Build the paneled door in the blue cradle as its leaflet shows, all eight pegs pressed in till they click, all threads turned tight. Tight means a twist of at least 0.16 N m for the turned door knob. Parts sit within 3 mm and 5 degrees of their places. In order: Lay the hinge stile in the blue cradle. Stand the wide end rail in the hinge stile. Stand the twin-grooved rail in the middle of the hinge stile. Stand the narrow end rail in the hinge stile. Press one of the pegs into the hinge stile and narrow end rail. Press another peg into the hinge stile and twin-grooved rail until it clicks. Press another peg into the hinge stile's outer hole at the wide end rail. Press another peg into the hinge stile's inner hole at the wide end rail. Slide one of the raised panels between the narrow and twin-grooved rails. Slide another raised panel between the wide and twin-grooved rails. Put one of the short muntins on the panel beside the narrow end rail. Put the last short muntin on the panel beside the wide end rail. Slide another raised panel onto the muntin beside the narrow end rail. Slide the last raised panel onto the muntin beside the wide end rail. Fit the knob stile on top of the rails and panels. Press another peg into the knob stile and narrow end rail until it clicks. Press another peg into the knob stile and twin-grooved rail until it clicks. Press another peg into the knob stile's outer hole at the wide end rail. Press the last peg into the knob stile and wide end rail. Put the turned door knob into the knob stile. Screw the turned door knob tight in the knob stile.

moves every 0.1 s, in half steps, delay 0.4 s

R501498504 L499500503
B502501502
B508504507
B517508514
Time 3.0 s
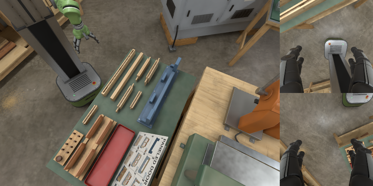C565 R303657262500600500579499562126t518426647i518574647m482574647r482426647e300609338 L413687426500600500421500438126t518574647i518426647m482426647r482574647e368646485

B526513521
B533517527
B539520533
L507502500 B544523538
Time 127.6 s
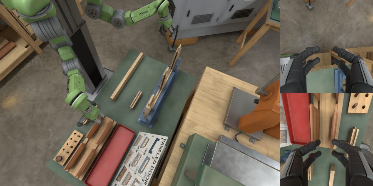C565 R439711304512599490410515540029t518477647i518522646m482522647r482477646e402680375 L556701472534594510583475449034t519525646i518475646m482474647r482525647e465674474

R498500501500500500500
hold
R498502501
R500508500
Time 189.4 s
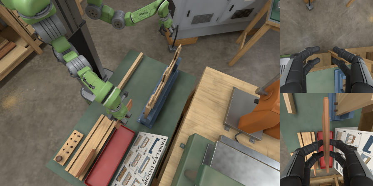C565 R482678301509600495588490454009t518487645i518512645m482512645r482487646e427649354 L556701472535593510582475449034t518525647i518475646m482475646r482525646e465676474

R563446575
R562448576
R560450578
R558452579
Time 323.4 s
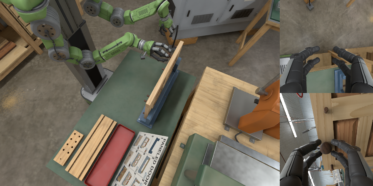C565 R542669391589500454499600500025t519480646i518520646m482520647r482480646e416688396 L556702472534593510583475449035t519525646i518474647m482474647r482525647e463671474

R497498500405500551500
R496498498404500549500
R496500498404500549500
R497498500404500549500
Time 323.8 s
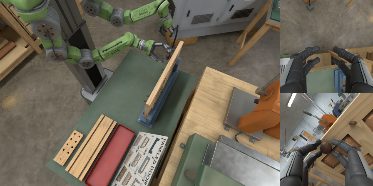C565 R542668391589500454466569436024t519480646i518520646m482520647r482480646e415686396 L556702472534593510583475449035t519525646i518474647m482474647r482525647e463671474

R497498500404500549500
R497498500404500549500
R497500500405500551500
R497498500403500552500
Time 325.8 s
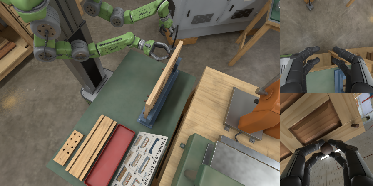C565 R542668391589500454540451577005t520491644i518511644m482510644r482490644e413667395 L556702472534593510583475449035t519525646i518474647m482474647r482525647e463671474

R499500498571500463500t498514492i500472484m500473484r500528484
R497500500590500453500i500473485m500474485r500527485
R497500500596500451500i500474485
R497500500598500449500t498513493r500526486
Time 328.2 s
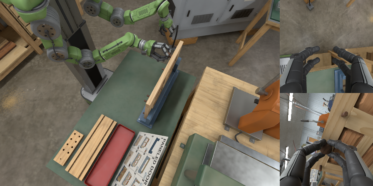C565 R543668391589500454487596476002t521493643i518510644m482509644r482489644e416687396 L556702472534593510583475449035t519525646i518474647m482474647r482525647e463671474

R496498498598500449500
R496498498598500449500
R496498498596500451500
R497498500596500451500
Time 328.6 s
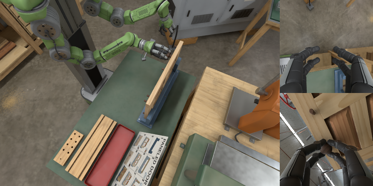C565 R543668391589500454524586545002t521493643i518510644m482509644r482489644e417690397 L556702472534593510583475449035t519525646i518474647m482474647r482525647e463671474

R497500500598500449500r500525487
R496500498597500448500t498509495i500481490m500482490r500520490
R496500498593500450500t498498500i500495498m500496498r500506498
R497500500563500467500t498489503i500507502m500508502r500493502
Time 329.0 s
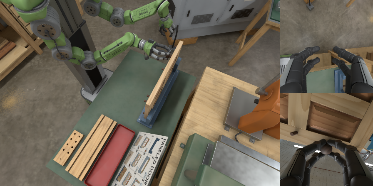C565 R543668391589500454545522586002t521493643i518510644m482509644r482489644e417691397 L556702472534593510583475449035t519525646i518474647m482474647r482525647e463671474

R499500498527500486500t499488503i500510502m500510502r500491502
Rt499488503i500511502m500511502r500490502
R497498500t499494501m500509501
Rt499499501i500502501m500503501r500498501
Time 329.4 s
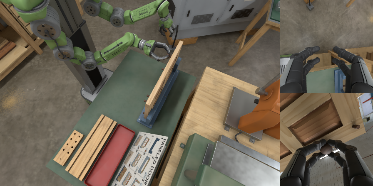C565 R543668391589500453541453578002t521492643i518510644m482510644r482489644e418693397 L556702472534593510583475449035t519525646i518474647m482474647r482525647e463671474

Rt499502500i500499500m500499500r500501500
Rt500502500
R496496498
hold
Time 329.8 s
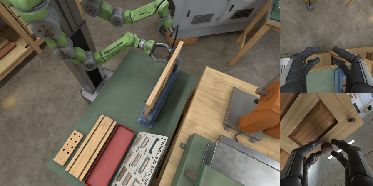C565 R543668390588500453535434567025t519479647i518520646m482520646r482480646e418693397 L556702472534593510583475449035t519525646i518474647m482474647r482525647e463671474

hold
hold
hold
R497500500493500503500
R497500500461500521500
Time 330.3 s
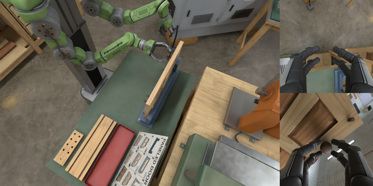C565 R543668390588500453535435567025t519480647i518520646m482520647r482480647e418693397 L556702472534593510583475449035t519525646i518474647m482474647r482525647e463671474

R497500500426500539500
R496498498408500549500
R496498498404500549500
R497498500404500549500
R497500500402500551500
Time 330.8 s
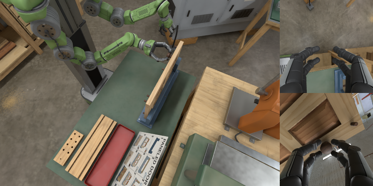C565 R543668391589500453541453578025t519480647i518520646m482520647r482480647e418692397 L556702472534593510583475449035t519525646i518474647m482474647r482525647e463671474

R497498500404500549500
R496498498404502549500
R497498500402502551500
R497498500405500551500
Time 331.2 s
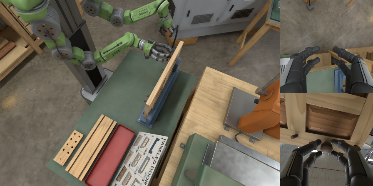C565 R543668391589500454545521587025t519480647i518520646m482520647r482480647e417691397 L556702472534593510583475449035t519525646i518474647m482474647r482525647e463671474

R497500500405500551500
R497500500404500549500
R497498500404500549500
R497498500404500549500
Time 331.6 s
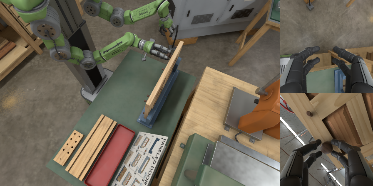C565 R543668391588500453524586546025t519480647i518520646m482520647r482480647e417690397 L556702472534593510583475449035t519525646i518474647m482474647r482525647e463671474

R497498500402500551500
R497498500404500549500
R497498497404500549500
R497500497404500549500
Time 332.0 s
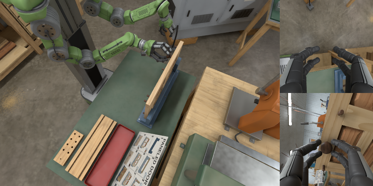C565 R543668391589500453483593468025t519480647i518520646m482520647r482480647e416688396 L556702472534593510583475449035t519525646i518474647m482474647r482525647e463671474

R497498500404500549500
R497498500404500549500
R497498500404500549500
R496500498404502549500
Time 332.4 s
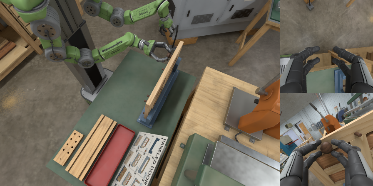C565 R543668391589500454459547422025t519480647i518520646m482520647r482480647e415685396 L556702472534593510583475449035t519525646i518474647m482474647r482525647e463671474

R497498500405502551500
R497498500405500551500
R497498500405500551500
R497498500404500549500
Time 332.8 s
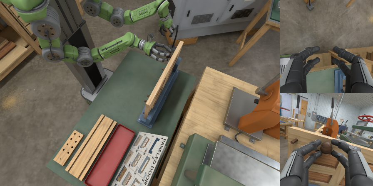C565 R543668390589500454458459419025t519480647i518520646m482520647r482480647e415681396 L556702472534593510583475449035t519525646i518474647m482474647r482525647e463671474

R497498500404500549500
R496498498404500549500
R497498500405500551500
R497498500405500551500t500504500i500498500m500497500r500503500
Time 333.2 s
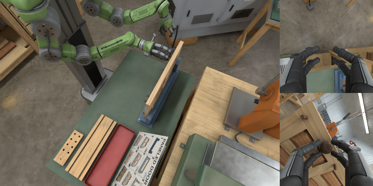C565 R543668390588500453480410462025t519480647i518520646m482520647r482480647e414677396 L556702472534593510583475449035t519525646i518474647m482474647r482525647e463671474

R497498500404500549500t500506500i500495500m500495500r500505500
R497500500410500547500t500506500m500495500r500505500
R497498500444500530500t500504500i500495500m500495500r500505500
R497498500480500511500t500502499i500499499m500499499r500501499
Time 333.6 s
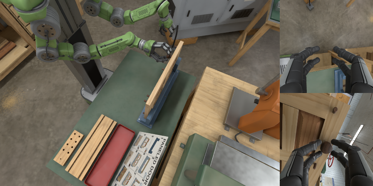C565 R543668391589500454521411539024t519480647i518520646m482520647r482480647e414672396 L556702472534593510583475449035t519525646i518474647m482474647r482525647e463671474

Rt500511495i500486494m500485494r500515494
Rt500518491i500475488m500475487r500526487
Rt500519490i500474487m500473486r500527486
hold
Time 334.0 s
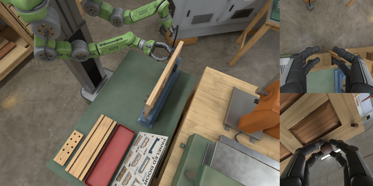C565 R543668391589500454540450577013t519486647i518515647m482515647r482485647e414667396 L556702472534593510583475449035t519525646i518474647m482474647r482525647e463671474

R497498497t498512494i500479489m500477488r500524488
R500498497502500499500t498510495i500481491m500479490r500522489
R500498497530500483500t498509495i500482491
R497498497566500464500t498508496i500483492m500481491r500521490
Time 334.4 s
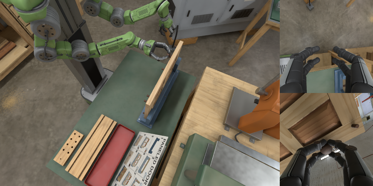C565 R543668391589500454540450577001t520494644i518510644m482512645r482487645e414667396 L556702472534593510583475449035t519525646i518474647m482474647r482525647e463671474

R496498498589500454500t498507496i500484492m500482491r500519491
R496498498592500451500t498507497i500485493m500483492
R496498498593500450500t498507497i500486493r500518492
R496498498592500451500
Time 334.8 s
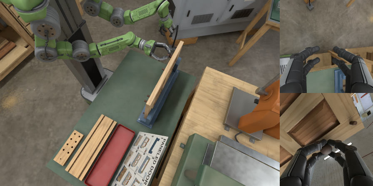C565 R543668390589500454536436568001t520494644i518510644m482512645r482487645e414668396 L556702472534593510583475449035t519525646i518474647m482474647r482525647e463671474

R497498500592498451500m500484493
R497500500592498451500t498506497i500487494r500517493
R496500498593500450500i500488494m500485493r500516493
R497500500593500450500
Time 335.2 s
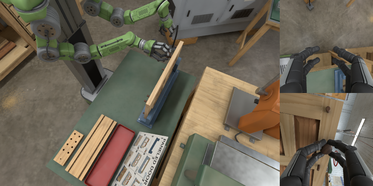C565 R543668390588500453505401509002t520493644i518510644m482512645r482487646e414673396 L556702472534593510583475449035t519525646i518474647m482474647r482525647e463671474

R499500498593500450500i500488495m500486494
R499498498592500451500
R497498500592500451500
R497498500593500450500
